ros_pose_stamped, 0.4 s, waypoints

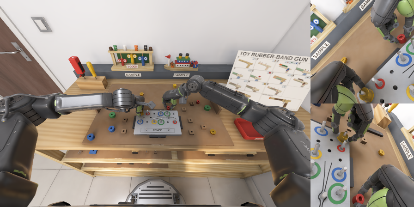R 521 -76 28, 1 0 -100, 47 88 0, 6, tips 15 31 124, 16 59 125, 6 45 62, -10 43 56, -22 42 51. L 473 82 43, 1 1 -100, -98 21 -1, 17, tips 14 -25 124, 15 -69 125, 6 -44 68, -10 -41 60, -22 -39 55. Base. Head 0 46. Camera 104 0 493, 69 0 -72, 0 -100 0
right_pose: {position: {x: 0.5210, y: -0.0764, z: 0.0281}, orientation: {x: 0.242, y: 0.970, z: 0.001, w: 0.003}}
right_gripper: {position: 0.0060}
right_thumb: {thumb_x: 0.0147, thumb_y: 0.0311, thumb_z: 0.1236}
right_index: {index_x: 0.0157, index_y: 0.0586, index_z: 0.1255}
right_middle: {middle_x: 0.0065, middle_y: 0.0455, middle_z: 0.0625}
right_ring: {ring_x: -0.0101, ring_y: 0.0432, ring_z: 0.0557}
right_little: {little_x: -0.0220, little_y: 0.0418, little_z: 0.0507}
left_pose: {position: {x: 0.4726, y: 0.0817, z: 0.0430}, orientation: {x: -0.629, y: 0.777, z: 0.000, w: 0.009}}
left_gripper: {position: 0.0172}
left_thumb: {thumb_x: 0.0145, thumb_y: -0.0245, thumb_z: 0.1242}
left_index: {index_x: 0.0149, index_y: -0.0692, index_z: 0.1252}
left_middle: {middle_x: 0.0063, middle_y: -0.0444, middle_z: 0.0682}
left_ring: {ring_x: -0.0098, ring_y: -0.0408, ring_z: 0.0602}
left_little: {little_x: -0.0215, little_y: -0.0394, little_z: 0.0546}
base: {forward: 0.0000, left: 0.0000, turn_left: 0.000}
head: {pan: 0.002, tilt: 0.802}

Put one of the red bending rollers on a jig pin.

right_pose: {position: {x: 0.5210, y: -0.0764, z: 0.0321}, orientation: {x: 0.242, y: 0.970, z: 0.001, w: 0.003}}
right_gripper: {position: 0.0000}
right_thumb: {thumb_x: 0.0190, thumb_y: 0.0631, thumb_z: 0.1092}
right_index: {index_x: 0.0225, index_y: 0.0276, index_z: 0.1090}
right_middle: {middle_x: 0.0064, middle_y: 0.0455, middle_z: 0.0623}
right_ring: {ring_x: -0.0102, ring_y: 0.0435, ring_z: 0.0556}
right_little: {little_x: -0.0213, little_y: 0.0410, little_z: 0.0514}
left_pose: {position: {x: 0.4726, y: 0.0817, z: 0.0730}, orientation: {x: -0.631, y: 0.776, z: -0.002, w: 0.010}}
left_gripper: {position: 0.0178}
left_thumb: {thumb_x: 0.0146, thumb_y: -0.0248, thumb_z: 0.1242}
left_index: {index_x: 0.0148, index_y: -0.0682, index_z: 0.1252}
left_middle: {middle_x: 0.0063, middle_y: -0.0442, middle_z: 0.0715}
left_ring: {ring_x: -0.0098, ring_y: -0.0403, ring_z: 0.0655}
left_little: {little_x: -0.0220, little_y: -0.0401, little_z: 0.0579}
base: {forward: -0.0004, left: 0.0006, turn_left: 0.000}
